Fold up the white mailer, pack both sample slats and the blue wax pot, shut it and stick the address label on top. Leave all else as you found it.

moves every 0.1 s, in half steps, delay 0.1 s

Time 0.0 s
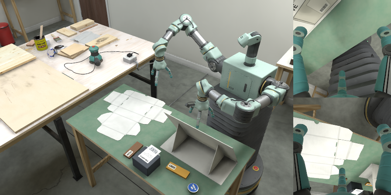C538 R511754639500600500563500422142t500418647i571541647m429541647e558671687 L570773551500600500437500578142t500582647i571459647m429459647e610711494

R504496501 L502498500
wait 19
L500496500500496502500
L494496499501490506500
L486496498502482511500
L478494498504474515500
R502498498 L470492499505466517500e505492497
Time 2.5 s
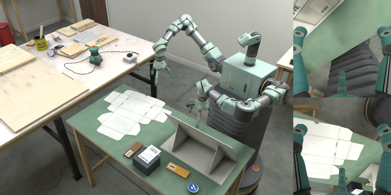C538 R511754639500600500563500422142t500418647i571541647m429541647e558671687 L568773551498600500433498575142t500582647i571459647m429459647e610711493

L462488500508458522500e507488495
L454486498512450526500e507484497
L448480497515444531500e510490491
R504496501 L440476496519440534500e509488493
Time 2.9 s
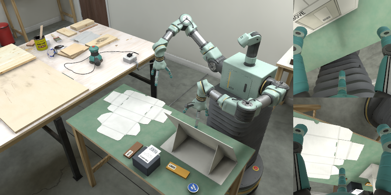C538 R511754639500600500563500422142t500418647i571541647m429541647e558671687 L562771551486599503419487557142t500582647i571459647m429459647e611709493

L434468497524438537500e512490490
L429460498532438540500e514486490
L425450501537438543500e514484490
L425440501545438544500e516482489
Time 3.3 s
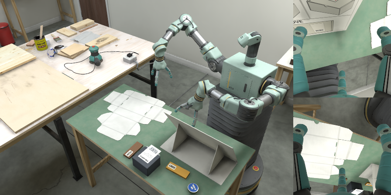C538 R511754639500600500563500422142t500418647i571541647m429541647e558671687 L550767551465593506409464522142t500582647i571459647m429459647e613707491

L426432506551440545500e516482489
L430422508559446547500e518482489
L435414513563454545500e518482489
L444406517570462542500e520482487
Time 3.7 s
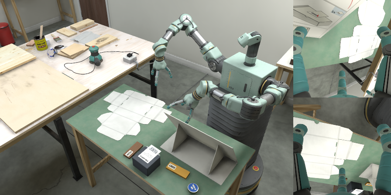C538 R511754639500600500563500422142t500418647i571541647m429541647e558671687 L536756552439578513422442478142t500582647i571459647m429459647e616703490

L456400523573470537500e520480489
L469398529575480533500e522480488
L482398533577490527500e522482488
L498402538576500521500e522482488
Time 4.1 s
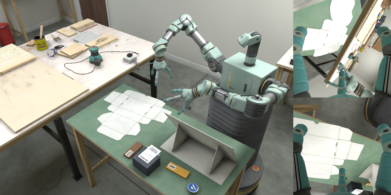C538 R511754639500600500563500422142t500418647i571541647m429541647e558671687 L526739556420553527443444439142t500582647i571459647m429459647e619699488

L513410543573510514500e522482490
L527420545566516505500e522482490
L539432547562524496500e522482492
L549444545555528489500e522482492
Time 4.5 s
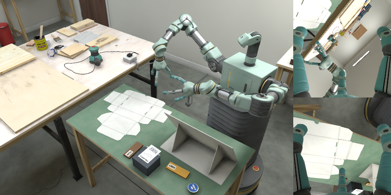C538 R511754639500600500563500422142t500418647i571541647m429541647e558671687 L526723563417530547445469422142t500582647i571459647m429459647e624695486

L558458542548530482500e522482492
L564474539539532474500e521482494
L570486532532530467500e521482494
L571498526525528462500e519484495
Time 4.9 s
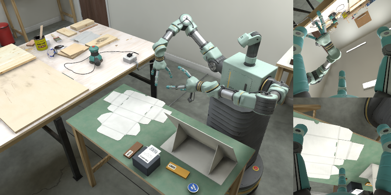C538 R511754639500600500563500422142t500418647i571541647m429541647e558671687 L535715572428520567432498427142t500582647i571459647m429459647e628691484

L570508518517526460500
L567518511511524457500
L564524505505520458500e515490496
L559524500503516460500e515490496
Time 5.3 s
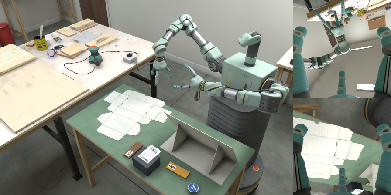C538 R511754639500600500563500422142t500418647i571541647m429541647e558671687 L547717576445526579424523440142t500582647i571459647m429459647e632688483

L554528495499510461500e513494496
L548526492496508463500e511492498
L542524489494506466500e509492497
L537522488493504472500e506494499
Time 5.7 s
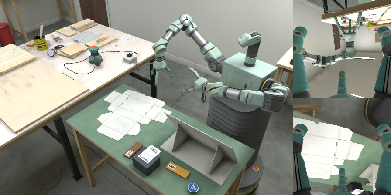C538 R511754639500600500563500422142t500418647i571541647m429541647e558671687 L556722575458537583427541445142t500582647i571459647m429459647e634686482

L528520489494502477500e504496499
L524516492495500483500e504496501
L517510493496500487500e502498500
hold
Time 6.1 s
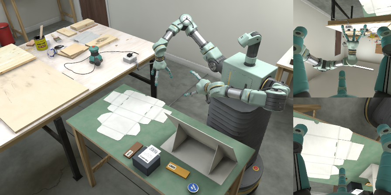C538 R511754639500600500563500422142t500418647i571541647m429541647e558671687 L561726573466545582433549445142t500582647i571459647m429459647e636685482

hold
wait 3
L504496501
L506496501
hold
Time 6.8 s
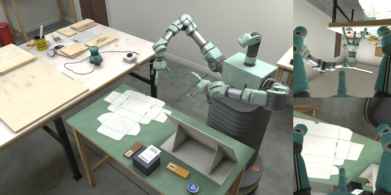C538 R511754639500600500563500422142t500418647i571541647m429541647e558671687 L562727573467547582434551444142t500582647i571459647m429459647e636684482

L506496499
hold
hold
hold
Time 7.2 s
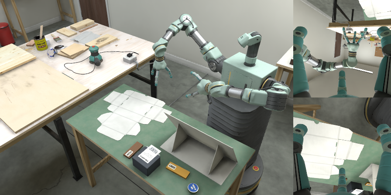C538 R511754639500600500563500422142t500418647i571541647m429541647e558671687 L563726573467547582434551444142t500582647i571459647m429459647e637684482

Rt500506500i495497500m505497500 L523514482491494480500t500494500i495503500m505503500
Rt500512500i490494500m510494500 L541532462482488462500t500488500i490506500m510506500
Ri490494500m510494500 L558544447474484449500t500488500i490506500m510506500
Rt500509499i491495499m509495499 L560548443473482447500t500491500i491505500m509505500
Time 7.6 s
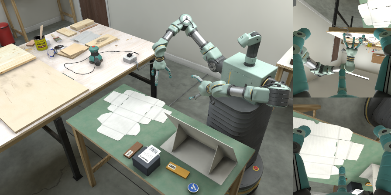C538 R511754639500600500563500422131t500427647i564537647m436537647e558671687 L567730569471556578443555439131t500574647i564463647m436463647e639680483

Rt500506500i491495500m509495500 L557546439473478447500t500494500i490505500m510505500
Rt500506500i490495500m510495500 L552544436472474449500t500495500i490506500m510506500
Rt500506500i490494500m510494500 L545540428470470452500t500495500i491506500m509506500
Rt500507500i490494500m510494500 L541536426467466458500t500494500i491506500m509506500
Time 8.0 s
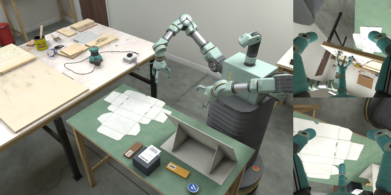C538 R511754639500600500563500422108t500435647i553531647m447531647e558671687 L576739558482574564470558424108t500565647i552470647m448470647e644669489

Rt500507500i490494500m510494500 L537532423466462460500t500493500i490506500m510506500e511446553
Rt500508500i490494500m510494500 L538530421466460462500t500492500i490505500m510505500e509458544
Rt500508500i490494496m510494496 L534526421465458466500t500491500i490506497m510505497e505472531
Rt500509500i490494492m510494492 L532522420465456470500t500491499i490506492m510506492e506478525
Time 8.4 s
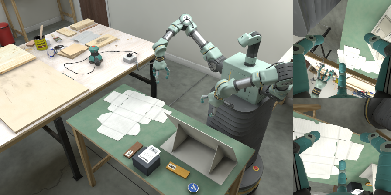C538 R511754639500600500563500422084t500444647i541524647m459524647e558671687 L582745545489589545501546411086t500556647i542476647m458476647e647659498

Rt500509500i489494488m511494488 L528514420466454474500t500492500i490506489m510506489e508480522
Rt500510497i490494489m510494489 L528508420465450478500t500491499i489506488m511506488e509482520
Rt500512492i491495493m509495493 L526504419465450482500t500488493i490505492m510506492e509482520
Rt500512489i497498497m503498497 L526504419464448484500t500488490i496502496m504502496e505486517
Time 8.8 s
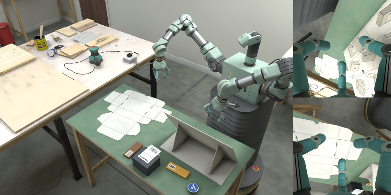C538 R511754639500600500563500422056t500456645i528516634m472516634e558671687 L587748530494597524532525409058t500546646i528484635m472484635e650656501

Rt500512489i497498499m503498499 L524504419464448484500t500488488i497501499m503502499e497490516
Rt500510493 L523504425466450484500t500489492i498501500m502501500e492496511
Rt500507499i497498499m503498499 L515502446476466488500t500492497i499500500m501500500
Ri488493494m512493494 L509500471487482494500t500498502i493505496m507504496
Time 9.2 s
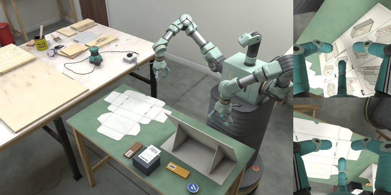C538 R511754639500600500563500422040t500470633i524514633m476514633e558671687 L590749516499600503559503420041t500530634i524486633m476486633e651653504

Rt500496501i499500500m501500500 Lt500506503i499501500m501501500
Rt500499498 Lt500501498
Rt500504497i502502502m498502502 Lt500498497
Rt500504498i503502501m497502501
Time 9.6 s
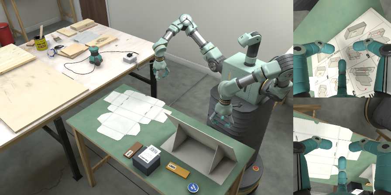C538 R511754639500600500563500422036t500470634i521512632m479512632e558671687 L591749514501600499563499422039t500531635i522487632m478488632e650653504

L504498501t500496499
hold
R504494499
R506494499
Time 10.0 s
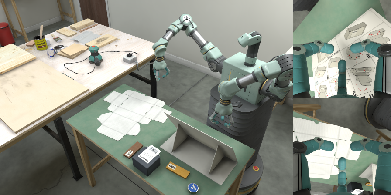C538 R511754639500600500563500422036t500474632i523513632m477513632e558671687 L591749514501600499563499422036t500527633i523487632m478487632e650653504

hold
hold
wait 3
R504496503498502500500
R505498507498504500500
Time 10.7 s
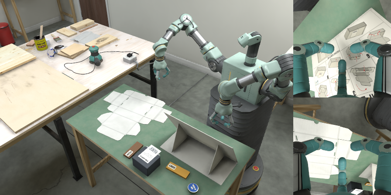C538 R511753639500600500563500422037t500474632i523514632m477514632e558671687 L591749514501600499563499422036t500526633i523487632m478487632e650653504

R507498509496508499500
R508500512494512499500
R510500514490514496500
R511502516489516494500e506530534
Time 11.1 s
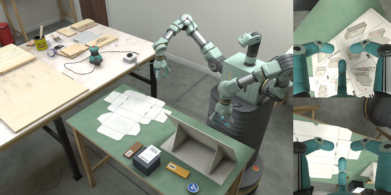C538 R512754640501600497559497419037t500474632i523514632m477514632e559672689 L591749514501600500563499422036t500526633i523487632m478487632e650653504

R513504518487518494500e507536540
R515506517485522493500e509540542
R518510515483524491500e509542542
R520512512482524489500e509550544
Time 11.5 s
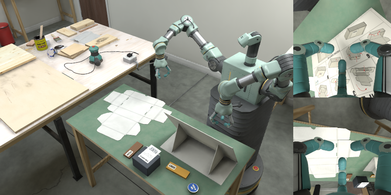C538 R514755643504599489549488414037t500474632i523514632m477514632e561677695 L591749514501600500563499422036t500526633i523487632m477487632e650653504

R523516508482524487500e507556544
R524518502480522484500e503564541
R525520496479522482500e500568538
R525522486477522480500e496576536
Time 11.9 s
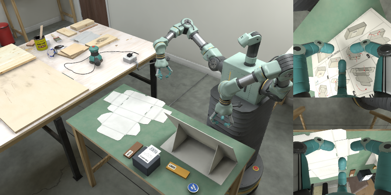C538 R517758644508597478537477410037t500474632i523514632m477514632e563686703 L591749514501600500563499422036t500526633i523487632m477487632e650653504

R526522478477520478500e491580531
R528522468476518476500e487584526
R527520460476514476500e482586519
R529516450478512474500e474588510
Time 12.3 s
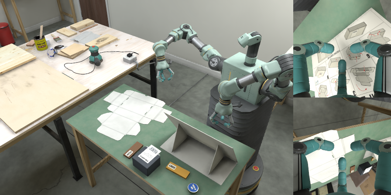C538 R521762640518591462520458411037t500474632i523514632m477514632e563699709 L591749514501600500563499422036t500526633i523487632m478487632e650653504

R530514440480508474500e467588501
R532508432480504472500e458584487
R531502426482500473500e455578480
R532496422486496473500e447570469
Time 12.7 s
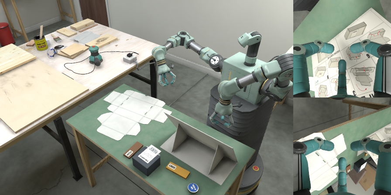C538 R526764629529581450509445417037t500474632i523514632m477514632e559713710 L591749514501600499563499422036t500526633i523487632m477487632e650653504

R532490418488494476500e442562460
R535488415491490480500e439554451
R535486413494486485500e437544443 Le496502499
R535484413500480490500e431534431
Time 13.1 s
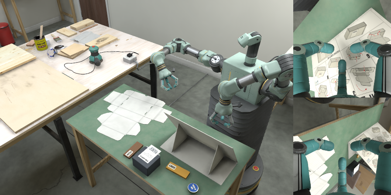C538 R532763615542573446504439421037t500474632i523514632m477514632e550723705 L591749514501600499563499422036t500526633i523487632m477487632e650653504

R535482413503476496500e428518423
R536484411506474503500e428502413 Le492500499
R533486416509474510500e436486412 Le494504499
R532488422510474514500e440472411 Le496506501
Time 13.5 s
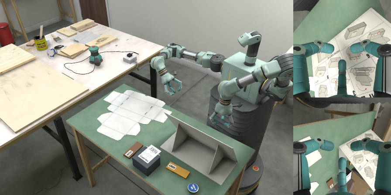C538 R537761601551573454514441421037t500474632i523514632m477514632e539728693 L591749514501600499563499422036t500526633i523487632m477487632e650653504

R529486428513472520500e446458410
R525486435514474525500e453446407
R520484443515474529500e462438414
R517484450515478531500e471432418
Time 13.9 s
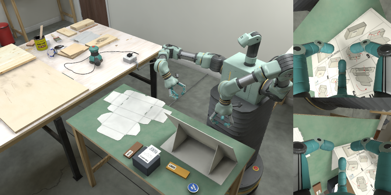C538 R541760589548582468533449420037t500474632i523514632m477514632e529721678 L591749514501600499563499422036t500526633i523487632m477487632e650653505

R513482460517480531500e480428426
R508480467517484533500e488424427
R504478474517486533500e495424432
R500478478515488533500e502424441
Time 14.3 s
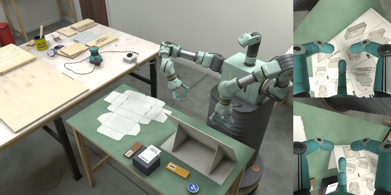C538 R542757583535592481550465421037t500474632i523514632m477514632e525710665 L591749514501600499563499422036t500526633i523487632m477487632e650653505

R497478483515490531500e507426446
R494478489515492529500e512426453
R493476493514494527500e515432458
R491478494512496526500e518436465
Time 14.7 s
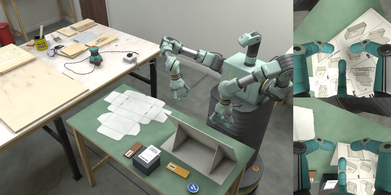C538 R541754580519598491559482422037t500474632i523514632m477514632e526697656 L591749514501600499563499422036t500526633i523487632m477487632e650653505

R490478496510496524500e517446470
R492480499509498520500e517454474
R494482501507498517500e514464480
R496486501506500513500e513470484
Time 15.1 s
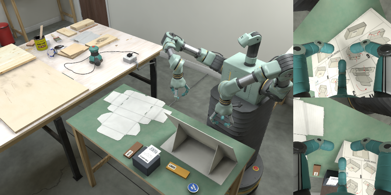C538 R538751580506600498562494422037t500474632i523514632m477514632e529687651 L591749514501600499563499422036t500526633i523487632m477487632e650653505

R498488502505500509500
R500492500503500507500
R500494500
hold
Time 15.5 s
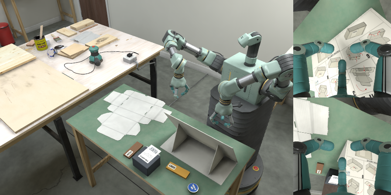C538 R537750580501600500563500422037t500474632i523514632m477514632e531683650 L591749514501600500563499422036t500526633i523487632m477487632e650653505

hold
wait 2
B499496501
B498491503
B497484505
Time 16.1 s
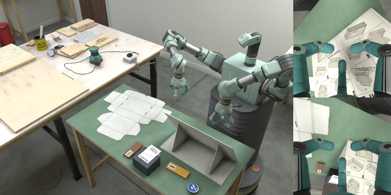C538 R537750580500600500563500422037t500474632i523514632m477514632e531682650 L591749514501600500563499422036t500526633i523487632m477487632e650653505

B497478506
B495471508
B494465510
B493459512
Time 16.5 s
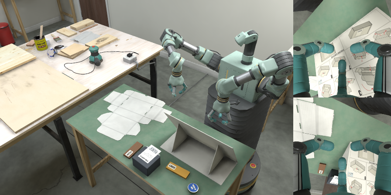C538 R533749585500600500564501423037t500474632i523514632m477514632e526682655 L588749520501600500564499423036t500526633i523487632m477487632e647653513

B493454513
B492449514
B491445516
B491440517
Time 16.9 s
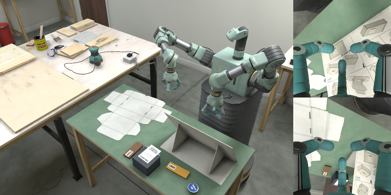C538 R525749597500600500567500426037t500474632i523514632m477514632e515682667 L582749534501600500567499426036t500526633i523487632m477487632e641653529

B490437518
B490434519
B489431520
B489429520
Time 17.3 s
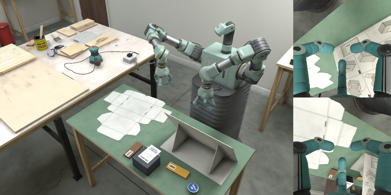C538 R512750613500600500571500429037t500474632i523514632m477514632e498682682 L572749553501600500571499429036t500526633i523487632m477487632e632653550

B489428520
B489428521
B488427521
B488428521
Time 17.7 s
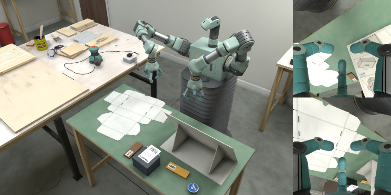C538 R496750630500600500575500433037t500474632i523514632m477514632e479682698 L560749574501600500575499434036t500526633i523487632m477487632e619653575

B489429520
B490431520
B490433519
B490436518
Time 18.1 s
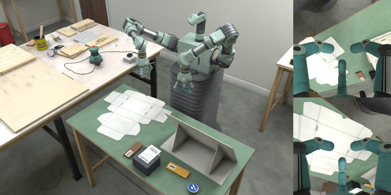C538 R479750647500600500578500438037t500474632i523514632m477514632e458682713 L546749594501600500579499438036t500526633i523487632m477487632e606653598

B490439517
B491443516
B492448515
B492453514
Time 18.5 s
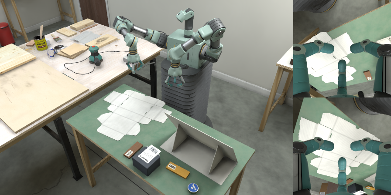C538 R464750660500600500581500442037t500474632i523514632m477514632e439682725 L533749611501600500582499442036t500526633i523487632m477487632e593653618

B493458512
B494464510
B495470509
B496476507
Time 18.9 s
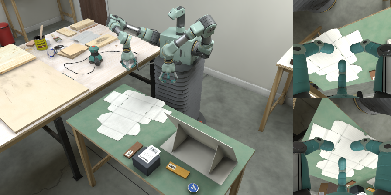C538 R453750669500600500583500445037t500474632i523514632m477514632e426682733 L524749622501600500584499445036t500526633i523487632m477487632e584653631

B497482505
B498489503
hold
hold
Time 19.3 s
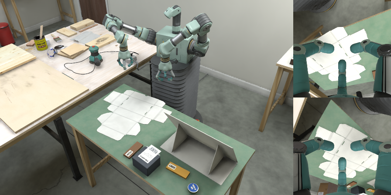C538 R448750673500600500584500446037t500474632i523514632m477514632e420682736 L520749627501600500584499446036t500526633i523487632m477487632e579653637

hold
R485518469498500498500 L481518470502500502500e487536457
R464540439497500495500 L457538442503500505500e479574419
R448558410497500493500 L441558417505500507500e476608390
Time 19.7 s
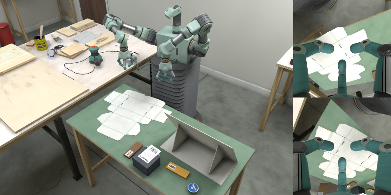C538 R448750672500600500584500446037t500474632i523514632m477514632e420683736 L520750626500600500584500446036t500526633i523487632m477487632e579654636

R444562399495500493500 L437564406505500509500e478620393
R446562398495500493500 L439564404503500509500e476624405
R450558402493498495500 L442562409503498509500e471624420
R449558404495498495500 L442560411503498509500e461614441
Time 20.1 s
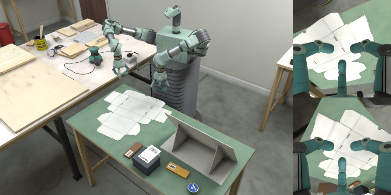C538 R438761655505600498584495446037t500474632i523514632m477514632e419690725 L508760611497600503584504446036t500526633i523487632m477487632e575672619

R449558404493498495500 L442560411505498509500
R447560404495500493500 L438562410505500509500
R447562404493500495500 L440564411503500509500
R450564410495500495500 L443566415503500509500
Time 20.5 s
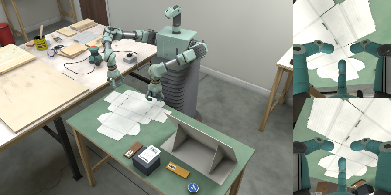C538 R431770641508600496585491447037t500474632i523514632m477514632e421699711 L500769598493600505585509447036t500526633i523487632m477487632e568690610

R457570420494500497500 L450570425
R467580442 L463580443
R480590462 L478590464
R487590482500500502500 L489590480
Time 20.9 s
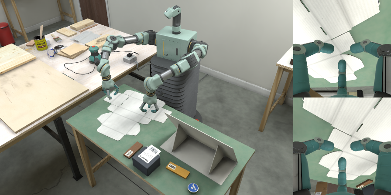C538 R422781626511599494584487448037t500474632i523514632m477514632e426711697 L490781583489599508584513448036t500526633i523487632m477487632e556705609

R493582491 L495582491496500499500
R497566495 L499566496
R500550498 L500550500
R504530501500500502500 L500532502
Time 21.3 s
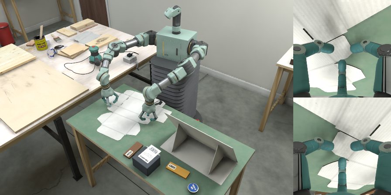C538 R419798621511599494584487448037t500474632i523514632m477514632e428721692 L487798579490599507584512447036t500526633i523487632m477487632e552716609

R506518501 L501518504
R508506501 L499508506
R510502500 L497500508
R513498496 L492500509
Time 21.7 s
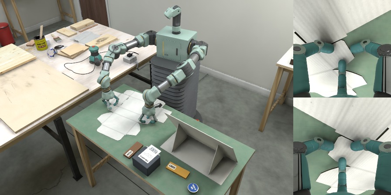C538 R419803621510599494584488448037t500474632i523514632m477514632e428724692 L487803579490599506584512447036t500526632i523487632m477487632e551720609

R515498494 L490498510
R513498494 L490500509
Rt500502500
R511500498
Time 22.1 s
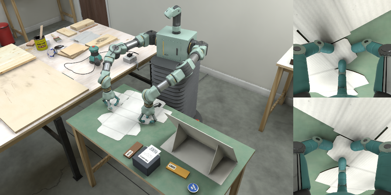C538 R420802620510599494584488447038t500471633i523514632m477514632e429724691 L486803580490599506584512447038t500528633i523487632m477487632e549720610

Rt500504499
Rt500505499 Lt500495499
Rt500506499
R510498500t500507499 L497498508t500494499
R511492498 L497492508
R513484498t500508498 L494484509502500502500t500493499
